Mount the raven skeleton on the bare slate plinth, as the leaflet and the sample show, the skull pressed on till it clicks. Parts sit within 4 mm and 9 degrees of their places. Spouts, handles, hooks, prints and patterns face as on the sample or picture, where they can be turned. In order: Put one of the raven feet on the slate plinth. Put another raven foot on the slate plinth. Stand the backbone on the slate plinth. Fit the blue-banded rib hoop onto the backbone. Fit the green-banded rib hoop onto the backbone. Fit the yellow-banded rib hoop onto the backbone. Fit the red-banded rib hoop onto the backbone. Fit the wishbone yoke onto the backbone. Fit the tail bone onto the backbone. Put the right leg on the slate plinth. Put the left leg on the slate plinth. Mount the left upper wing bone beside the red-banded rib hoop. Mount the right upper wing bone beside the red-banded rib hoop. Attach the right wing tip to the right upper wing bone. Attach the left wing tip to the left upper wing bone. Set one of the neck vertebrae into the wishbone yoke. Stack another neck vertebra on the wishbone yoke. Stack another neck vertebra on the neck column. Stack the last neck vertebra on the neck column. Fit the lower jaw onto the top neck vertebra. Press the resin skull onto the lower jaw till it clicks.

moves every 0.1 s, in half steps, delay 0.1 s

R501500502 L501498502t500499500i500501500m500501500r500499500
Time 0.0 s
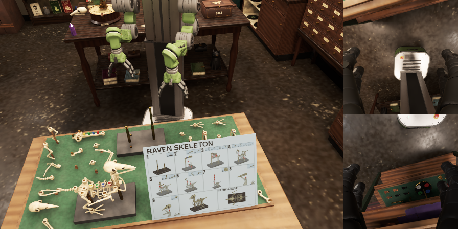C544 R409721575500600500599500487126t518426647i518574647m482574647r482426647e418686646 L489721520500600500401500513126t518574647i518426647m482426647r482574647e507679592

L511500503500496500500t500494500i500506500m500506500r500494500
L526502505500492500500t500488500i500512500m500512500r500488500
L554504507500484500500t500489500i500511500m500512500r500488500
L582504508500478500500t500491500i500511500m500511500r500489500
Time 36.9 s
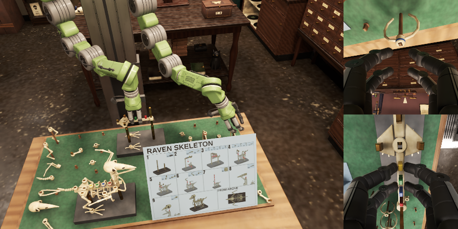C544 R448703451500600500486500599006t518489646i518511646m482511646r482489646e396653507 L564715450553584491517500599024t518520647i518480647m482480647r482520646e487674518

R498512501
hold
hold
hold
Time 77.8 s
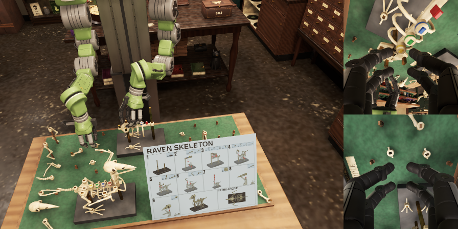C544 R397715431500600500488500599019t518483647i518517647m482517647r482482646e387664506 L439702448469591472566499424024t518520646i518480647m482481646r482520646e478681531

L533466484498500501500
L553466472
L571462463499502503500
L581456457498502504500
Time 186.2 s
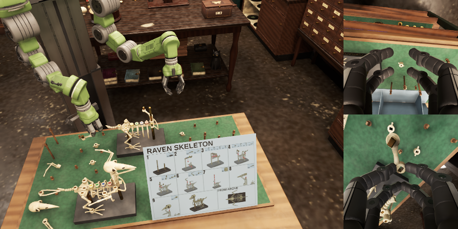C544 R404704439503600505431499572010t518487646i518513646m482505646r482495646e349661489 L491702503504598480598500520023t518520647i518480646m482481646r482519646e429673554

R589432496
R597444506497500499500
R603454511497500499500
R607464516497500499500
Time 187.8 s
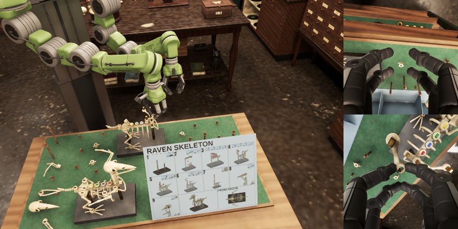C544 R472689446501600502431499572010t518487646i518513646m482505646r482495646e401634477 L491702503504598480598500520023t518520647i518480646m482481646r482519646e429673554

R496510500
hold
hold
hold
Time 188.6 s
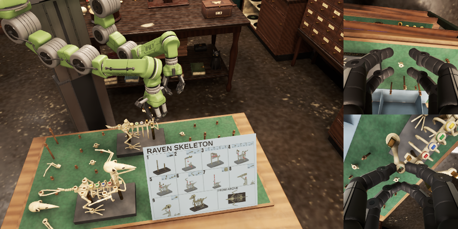C544 R472693446501600501431500572010t518487646i518513646m482505646r482495646e400637477 L491702503504598480598500520023t518520647i518480646m482481646r482519646e429673554

hold
R494500501
R492502503
R490506506
R488508507
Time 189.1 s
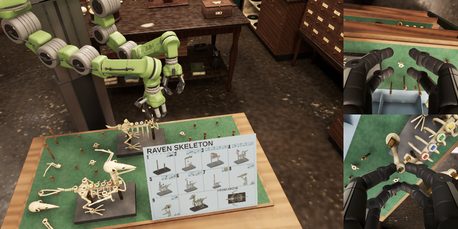C544 R471694446501600501431500572010t518487646i518513646m482505646r482495646e400638477 L491702503504598480598500520023t518520647i518480646m482481646r482519646e429673554

R490508506
R490508506
R490508506
R490508506499500503500
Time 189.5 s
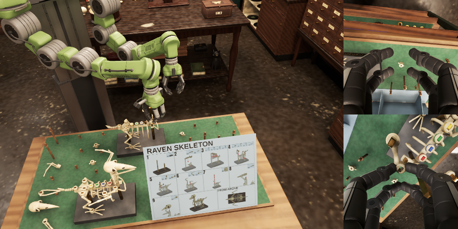C544 R470696447501600501431500572010t518487646i518513646m482505646r482495646e399640478 L491702503504598480598500520023t518520647i518480646m482481646r482519646e429673554

R491506505
R490508506
R490508506
R491508505
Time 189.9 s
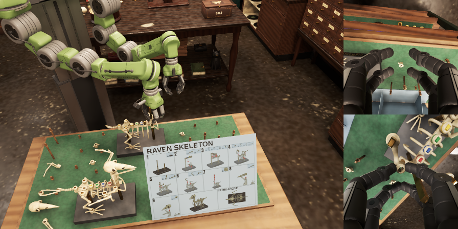C544 R469697448500600501431499572010t518487646i518513646m482505646r482495646e398642478 L491703503504598480598500520023t518520647i518480646m482481646r482519646e429673554

R494508501
R494510501
R496512500
R497512502
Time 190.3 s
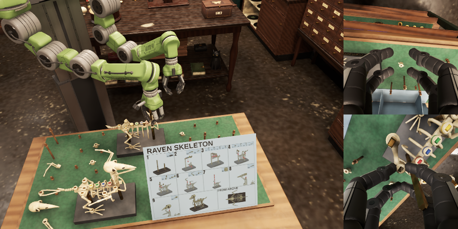C544 R468700449500600501431499572010t518487646i518513646m482505646r482495646e397644479 L491702503504598480598500520023t518520647i518480646m482481646r482519646e429673554

R496510500
R496510500
R496512500
R497512502
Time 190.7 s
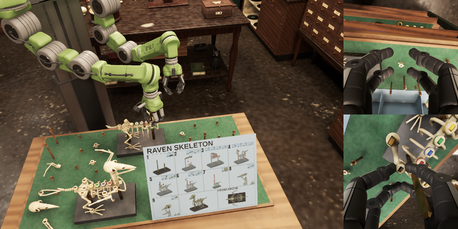C544 R468702448500600501431499572010t518487646i518513646m482505646r482495646e397645479 L491702503504598480598500520023t518520647i518480646m482481646r482519646e429673554

R495514503
R494516501
R494516501
R494512501
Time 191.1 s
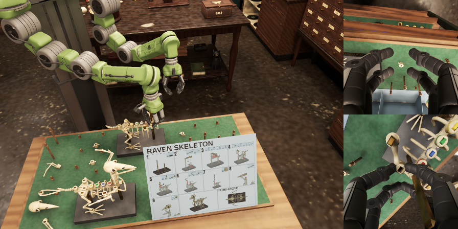C544 R468704449500600501431499572010t518487646i518513646m482505646r482495646e397646479 L491702503504598480598500520023t518520647i518480646m482481646r482519646e429673554

hold
hold
hold
R496502500
R494498499t500514494i500479490m500480489r500522488
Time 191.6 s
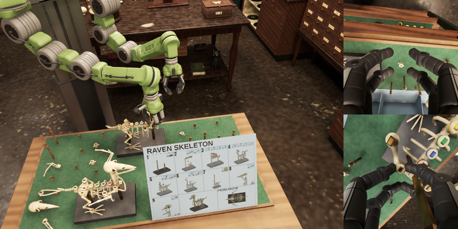C544 R468705449500600501431499572010t518487646i518513645m482505646r482495646e397646479 L491702503504598480598500520023t518520647i518480646m482481646r482519646e429673554

Rt500505498i500492497m500493497r500508497
Rt500499500i500501500m500501500r500499500
Rt500499500m500501500r500499500
Rt500498500i500501500m500501500r500498500
Rt500498500i500502500m500501500r500498500
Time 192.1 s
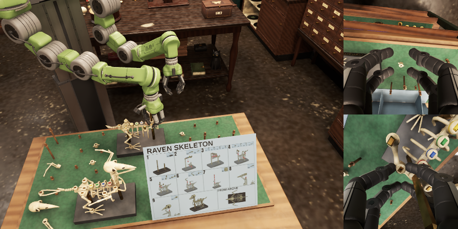C544 R468704448500600501431499572014t518485646i518515646m482507646r482493647e397646479 L491702503504598480598500520023t518520647i518480646m482481646r482519646e429673554

Rt500494500i500505500m500506500r500493500
Rt500494500i500507500m500511500r500488500
Rt500496500i500504500
Rt501500500i500501500m500507500
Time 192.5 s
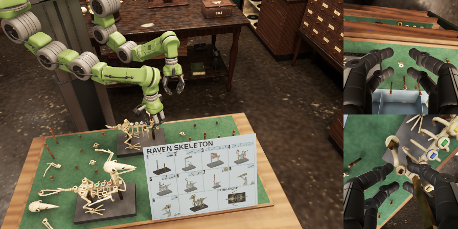C544 R468705448500600501431499572023t518480646i518519646m482512646r482487647e397646479 L491702503504598480598500520023t518520647i518480646m482481646r482519646e429673554

R497496502
R496482500m500502500
R496462500i500499501r500499500
R496432500
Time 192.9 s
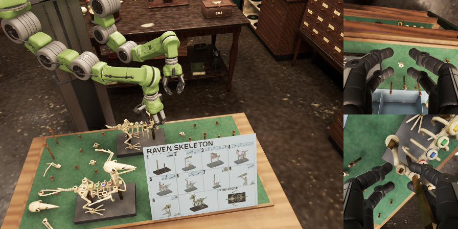C544 R468704448500600501431499572025t519480646i518521646m482519646r482481647e397646479 L491702503504598480598500520023t518520647i518480646m482481646r482519646e429673554

R496410500
R494400501
R490408499
R474438488500496500500
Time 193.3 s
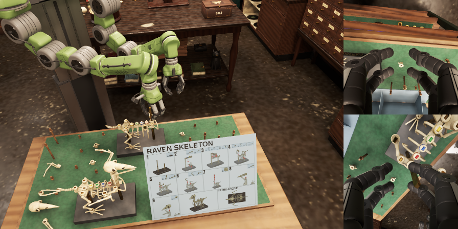C544 R468688448500600501431500572024t519480646i518520647m482520646r482480647e398638478 L491702503504598480598500520023t518520647i518480646m482481646r482519646e429673554

R452470476498492501500
R425500462497488502500
R407508449497486502500
R395516445497484502500
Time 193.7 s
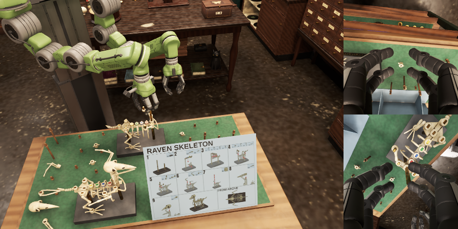C544 R460679444500600499427501569024t519480646i518520647m482520646r482480647e392636477 L491703503504598480598500520023t518520647i518480646m482481646r482519646e429673554

R394516443495482503500
R395518445495482503500
R397516444495482503500
R396518442495482503500
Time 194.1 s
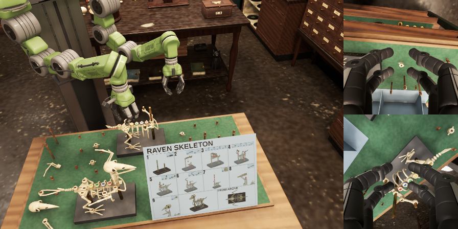C544 R440683432500600496420502560024t519480646i518520647m482520646r482480647e378641476 L491702503504598480598500520023t518520647i518480646m482481646r482519646e429673554

R397516444495482503500
R397516444495482503500
R397518444495482503500
R402526441494480506500
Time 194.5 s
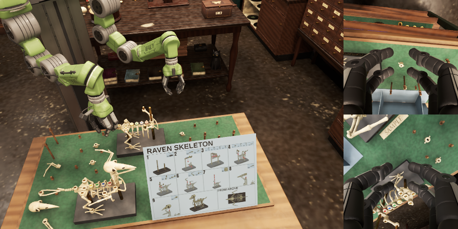C544 R419686420500600493413503549024t519480646i518520647m482520646r482480647e365645475 L491702503504598480598500520023t518520647i518480646m482481646r482519646e429673554

R410534438493476507500
R418546436493472507500e466518491
R421552433491468505500
R423554432490466506500
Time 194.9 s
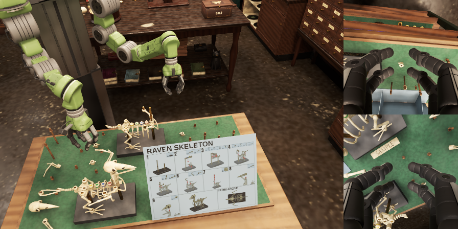C544 R401693407498599488406502533024t519480646i518520647m482520646r482480647e356649474 L490702503504598480598500520023t518520647i518480646m482481646r482519646e429673554

R423554432490466506500
R425554431491468508500
R425554431491468508500
R425554431489468509500
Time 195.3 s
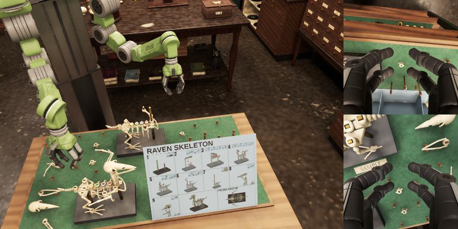C544 R385704392497598482401498510024t519480646i518520647m482520646r482480647e350654471 L491702503504598480598500520023t518520647i518480646m482481646r482519646e429673554

R425552431489468509500
R427552432489468509500
R435552432492470510500
R457554423494476509500
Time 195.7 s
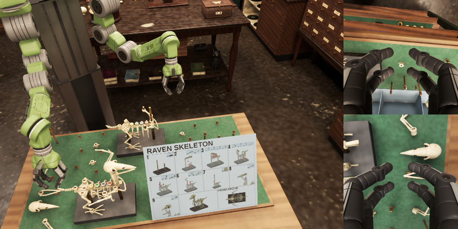C544 R370716378495597476401492488024t519480646i518520647m482520646r482480647e346658465 L491702503504598480598500520023t518520647i518480646m482481646r482519646e429673554

R480554411493480507500
R494554407493484504500
R497550412493486504500
R498536433495488503500
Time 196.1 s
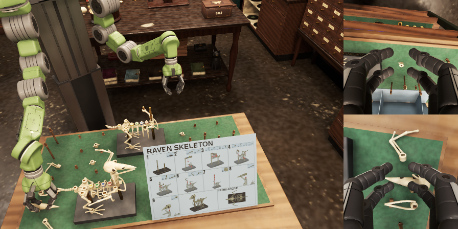C544 R364727360494596472405486473024t519480646i518520647m482520646r482480647e346657452 L490702503504598480598500520023t518520647i518480646m482481646r482519646e429673554

R501522457495492503500
R500508481e505498478 Le502498499
hold
R500496504
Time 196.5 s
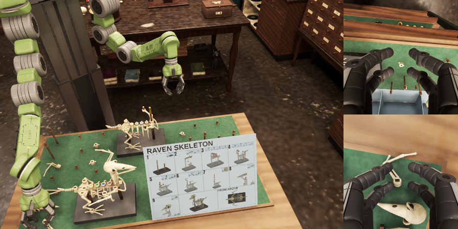C544 R364733349494595469407483468024t519480646i518520647m482520646r482480647e348653441 L490702503505598480598500520023t518520647i518480646m482481646r482519646e429673554

hold
hold
R501508502
R501516502502502499500
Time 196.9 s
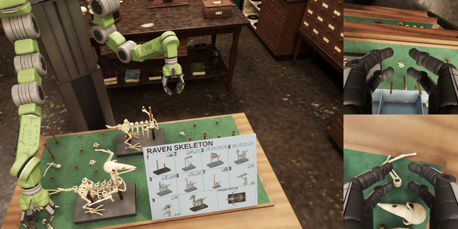C544 R364733350494595469407483468024t519480646i518520647m482520646r482480647e348654441 L490702503504598480598500520023t518520647i518480646m482481646r482519646e429673554

R502518503
R501516502
R499516503
R498514504
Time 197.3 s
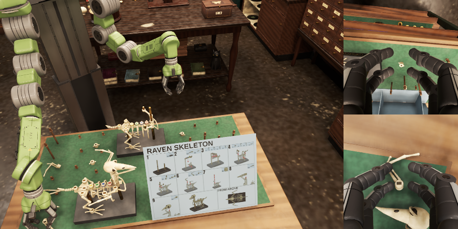C544 R364737349494595470406484469024t519480646i518520647m482520646r482480647e349654440 L490702503504598480598500520023t518520647i518480646m482481646r482519646e429673554

hold
hold
R499498503
Rt500502500i500496499m500498500r500503500
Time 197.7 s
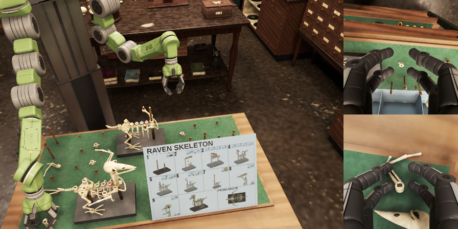C544 R364739349494595470406484469024t519480646i518520647m482520646r482480647e349654439 L490702503504598480598500520023t518520647i518480646m482481646r482519646e429673554

Rt500504500i500494499m500496500r500505500
Ri500494500m500496500
Rt500504500i500496500m500496500r500505500
Rt499504500i500496500m500496500r500505500
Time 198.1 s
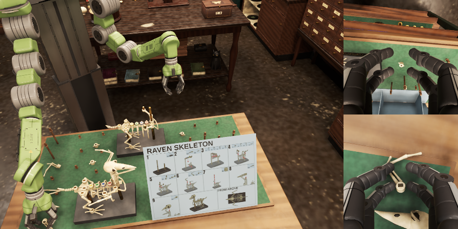C544 R364739349494595470406484469016t519483646i518515646m482517646r482484647e349654439 L490702503504598480598500520023t518520647i518480646m482481646r482519646e429673554

Rt499504500i500495500m500495500r500501500
Rt500504500i500495500m500501500
Rt500504500i500495500r500500499
Rt500504500i500495500
